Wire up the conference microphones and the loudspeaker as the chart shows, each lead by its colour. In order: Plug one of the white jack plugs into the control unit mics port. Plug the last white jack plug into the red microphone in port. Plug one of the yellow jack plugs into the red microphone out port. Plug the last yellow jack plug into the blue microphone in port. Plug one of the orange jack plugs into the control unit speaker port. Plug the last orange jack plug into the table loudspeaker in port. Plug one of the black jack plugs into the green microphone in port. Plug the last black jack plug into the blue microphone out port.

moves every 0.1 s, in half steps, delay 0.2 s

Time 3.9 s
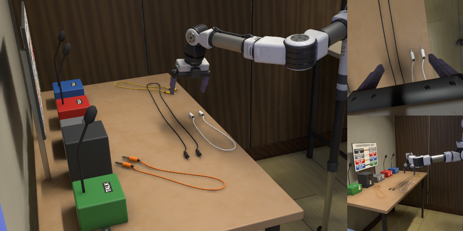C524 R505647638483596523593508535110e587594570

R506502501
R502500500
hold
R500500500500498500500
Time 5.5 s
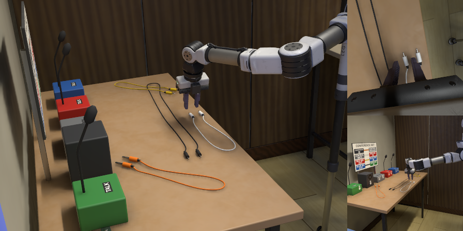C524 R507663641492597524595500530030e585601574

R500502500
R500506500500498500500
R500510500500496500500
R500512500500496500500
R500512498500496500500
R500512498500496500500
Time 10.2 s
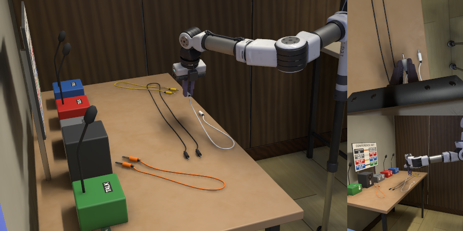C524 R502651642490597524594501535011e580597572

B558514465
B558514465
B554513467
B546511471
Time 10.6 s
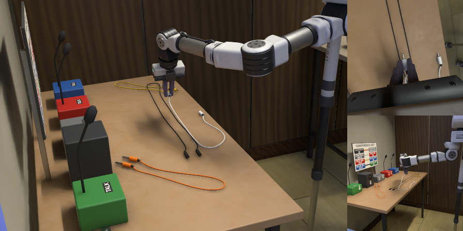C524 R483651646493597525597500525011e556597569

B535508478
B521505487
B508502495
hold
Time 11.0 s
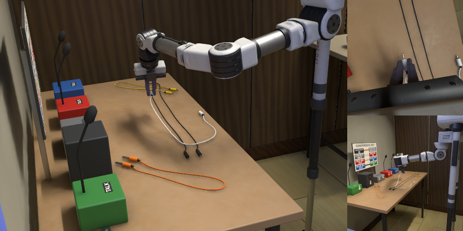C524 R469652650496597525598500517011e533597568

hold
hold
hold
hold
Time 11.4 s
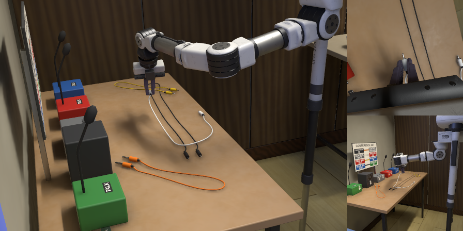C524 R469651651495597525599500517011e531597569

hold
R491500488500492500500
R479500473500480500500
R466500455500458500500
R455500440500440500500
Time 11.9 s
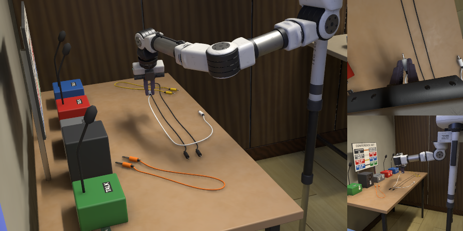C524 R468651650495597525598500519011e531597568

R451500436498428502500e511490478
R453500436498422502500e507488484
R455500438498418500500e504490490
R457502440500418500500e500496498
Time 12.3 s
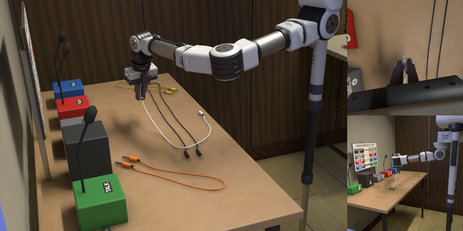C524 R459651638485597521582500557011e533596564

R457506440500418502500e498498502
R459510438500418502500e496498506
R459522438498420500500e491502516
R459534440498424500500e489512524
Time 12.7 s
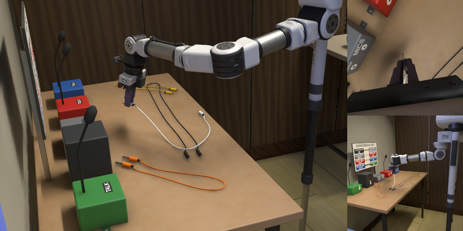C524 R449652625476597509534500594011e533595563

R458542446498438500500e487514529
R458542454500456502500e485514531
R463530470500476502500
R471516487
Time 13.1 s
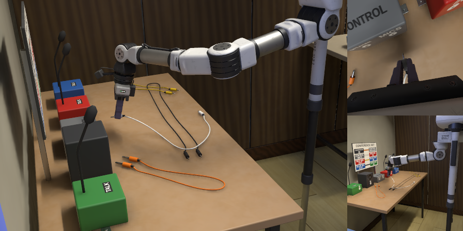C524 R440659612476597495480500598011e531597568

hold
R496500500
hold
hold
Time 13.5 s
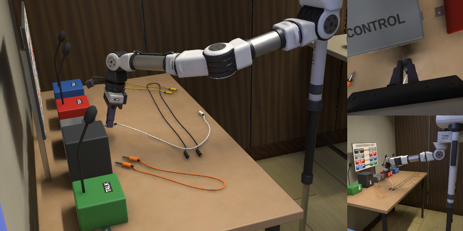C524 R434663608476597493470500595011e529599573

R498500500
R496502500
R492502502
R490502502
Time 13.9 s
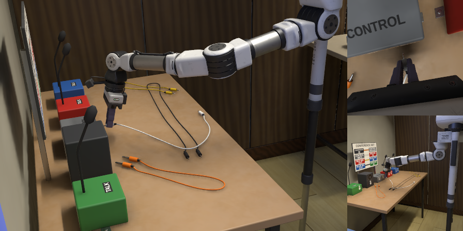C524 R434663607476597493470500595011e529599573

R490500504
R490500502
R490502502500498498500
R490502502
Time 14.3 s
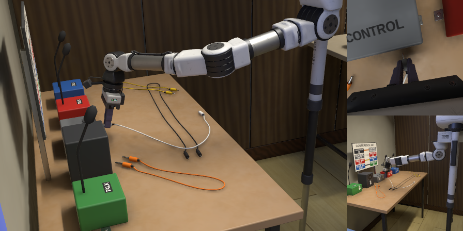C524 R432663608476597493470500595011e528599575

R490500502
R490500498
R490500498
R490500498
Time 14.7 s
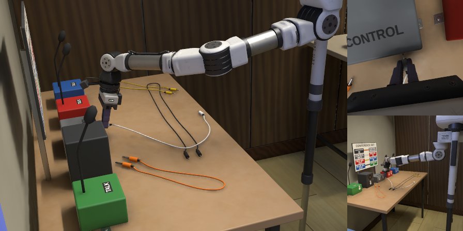C524 R430664608477597492469500595011e527598579

R488500497
R488498495
R486498495
R486498495
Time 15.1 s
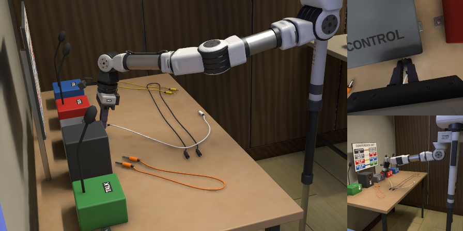C524 R428664607478597493469500595011e526598582

R484498495
R482500493
R480500493
hold
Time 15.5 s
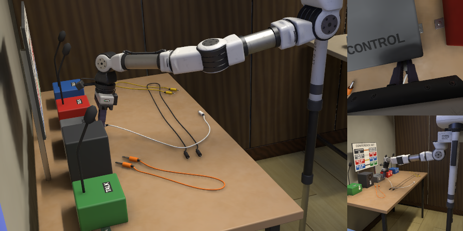C524 R426664607479597493469500595011e525598585

hold
R492500498
R498500500
R500500500
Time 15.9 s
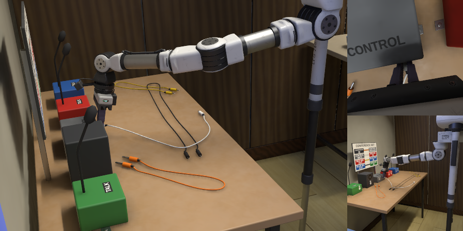C524 R426664607479598493469501595011e524598586

R502500500
hold
hold
R500500500
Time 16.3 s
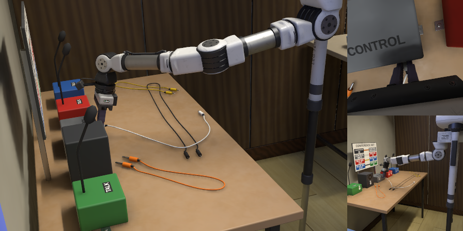C524 R426664607477597492469500595011e525598584

R498500500500500500519
hold
hold
hold
hold
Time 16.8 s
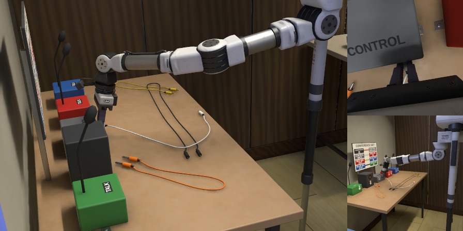C524 R426664607477597492469500595011e525598584

hold
R502496500
R504484500
R512468503500502500500e503478476
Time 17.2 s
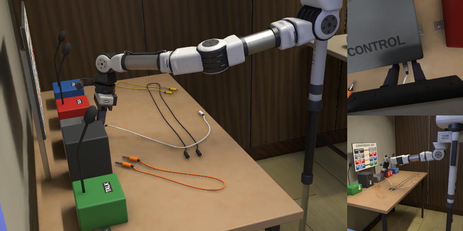C524 R426664607477597492469500595030e525598584

R539452516500512500500e516476443
R569446527500522500500e529484419
R593460536500534500500e540494412
R606478543500544498500e544500418
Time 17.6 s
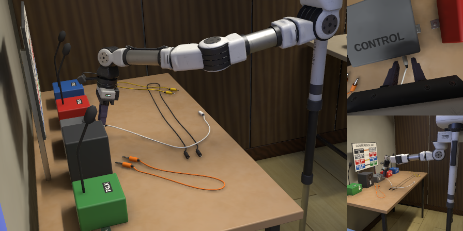C524 R430657609476597493473500596030e527595577

R610492545502552498500e543506428
R610498545502556498500e541508440
R610502545500560498500e538510450
R610502547500562498500e536510457
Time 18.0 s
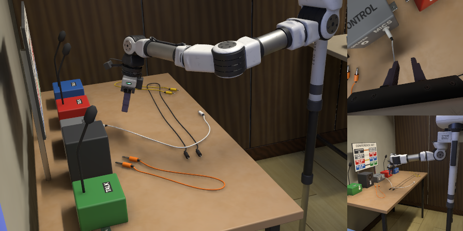C524 R451651617474597501503500600030e536594560

R610502547502562498500e534506461
R610500547502562498500
R610500545500562498500
R610502545500560498500
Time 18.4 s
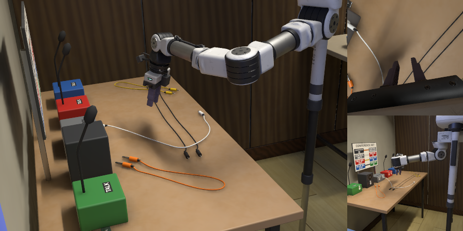C524 R475651627477597511546501589030e544596549

R612510545502556498500e519510485
R610522545502550498500e512508491
R598542538502542498500
R581560533500534498500
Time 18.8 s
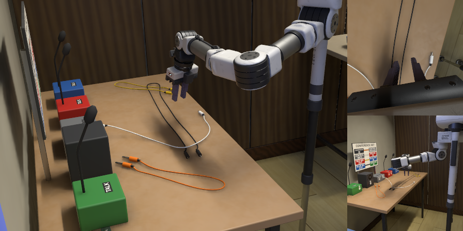C524 R499652637484597520580501561030e549598545

R549556520500520500500
R522542509
R506522502
R500508500
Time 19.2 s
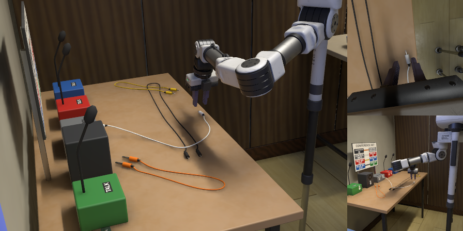C524 R515663644489597523592501539030e550603545

hold
hold
R500508500500496500500
R500516500500494498500
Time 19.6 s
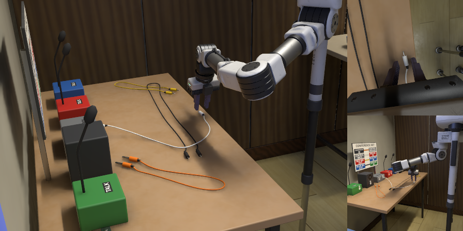C524 R516666644489597524592500539030e551605545

R500520502500494498500
R502522502
R502520500
R500516500
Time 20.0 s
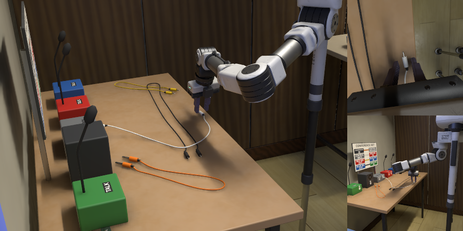C524 R516669644490597523591500542030e551607545

R500510500
R500506500e500496498
hold
hold
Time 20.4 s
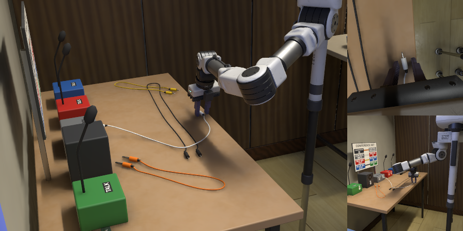C524 R516672644490597523591500542030e552609546

hold
R498502500500500500470
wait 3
R500502500
hold
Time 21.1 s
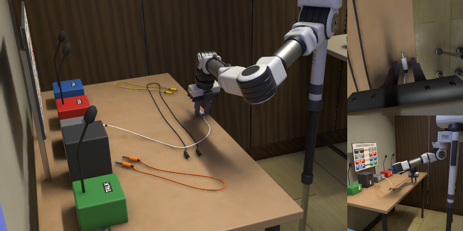C524 R516672644489597523591500542029e552608546

hold
hold
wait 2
R500484500
R500460500
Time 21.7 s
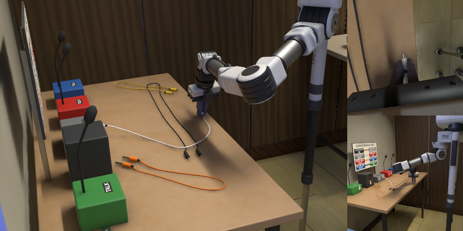C524 R516672644489597523591500542011e552608546

R500428500
R500410500e488454495
R500422500e490458494
R500448500
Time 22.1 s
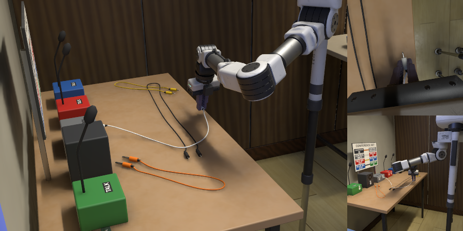C524 R516664644489597524591500543011e551605545

R498474502
hold
R500500500
hold
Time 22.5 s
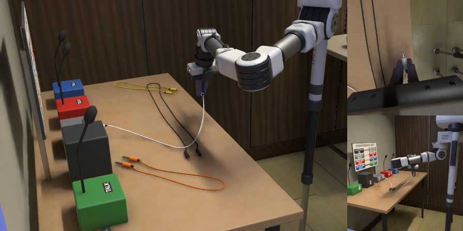C524 R516651644489597524591500542011e549598544

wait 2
B500498500
B503494500
B506487500
B510480500
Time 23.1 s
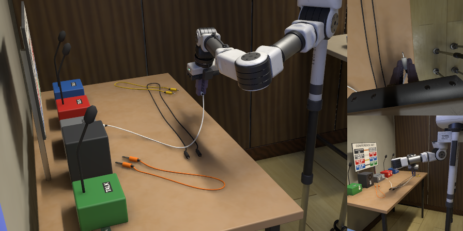C524 R516651644489597524591500542011e549598545

B513474500
B516470500
B518466501
B519462501
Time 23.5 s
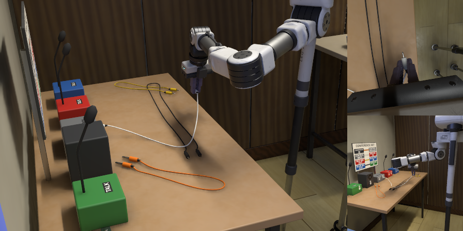C524 R510651651489597524591500542011e543598551

B520460500
B521459500
B521460500
B520462500
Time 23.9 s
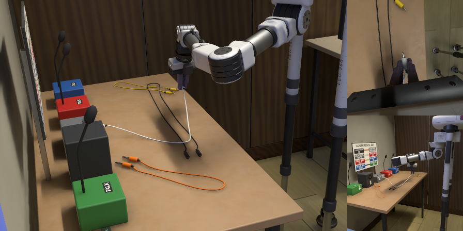C524 R498651663489597524591500543011e531598564

B518464500
B516467500
B514472500
B512478500
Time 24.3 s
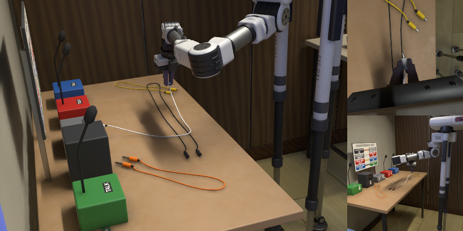C524 R484651677489597523591500543011e517598577

B508484501
B505491501
hold
hold
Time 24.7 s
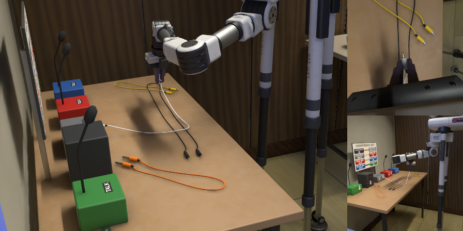C524 R476652685489597523590500543011e509598585

R488500489500494500500
R471500477500486500500
R448500458498468500500
R433500443498452500500
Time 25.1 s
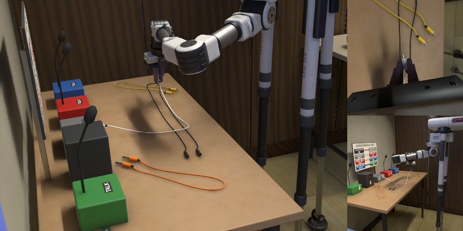C524 R475651684489597523590500544011e509598585

R425500436498440500500e513496489
R423502434498432500500e504492496
R423500434496426498500
R427500437498426498500
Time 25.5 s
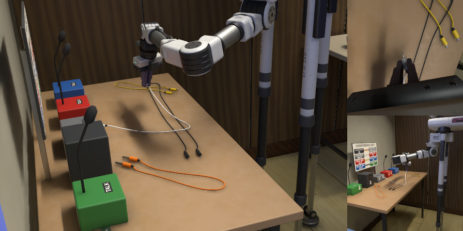C524 R461651673483597518571499571011e512598582

R429502437498428500500
R427508437498428500500e487500511
R429522437498430498500e483502515
R431534439498436500500e483512519
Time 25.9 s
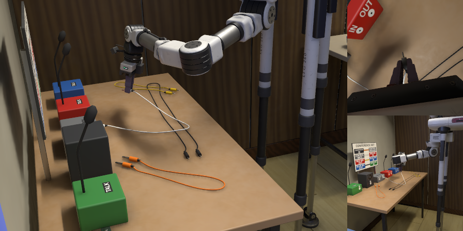C524 R445652659478597506523499597011e511599583

R436544447498450500500e483518521
R442544459500466500500
R455532476500484500500
R470516489
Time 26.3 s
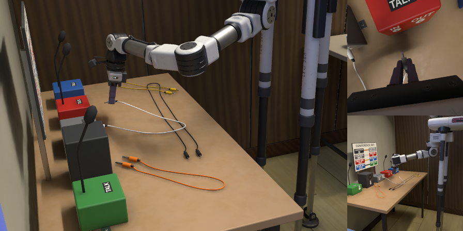C524 R430658646480598495476500597011e508601587

R484506495
hold
hold
R502500502500500500500
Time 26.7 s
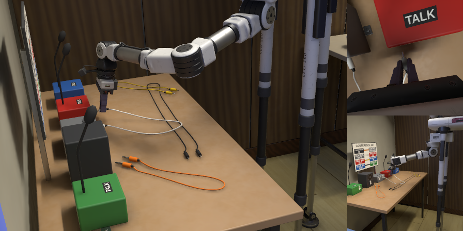C524 R423663642480598494469500595011e505603590

hold
R500500500
R496500502
R492502504
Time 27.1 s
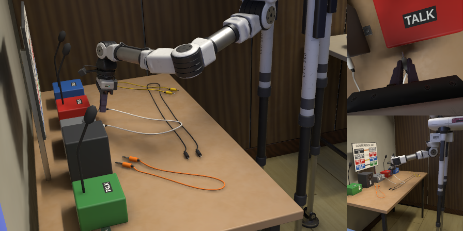C524 R423663642480598494469500595011e505603590

R492502506
R492502506
R492502506
R490502506
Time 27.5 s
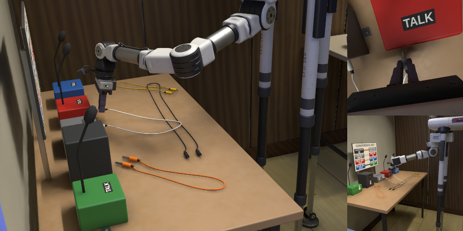C524 R422663643480598494469500595011e504603591

R490500506
R492500504
R490502500
R490502498
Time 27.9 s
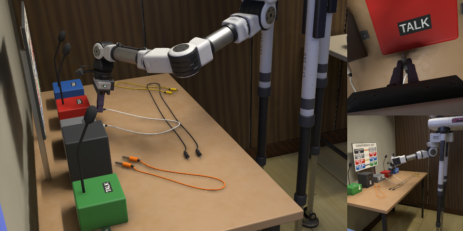C524 R420664644480598494470500595011e503603593

R490500498
R488500497
R484502495
R484502495
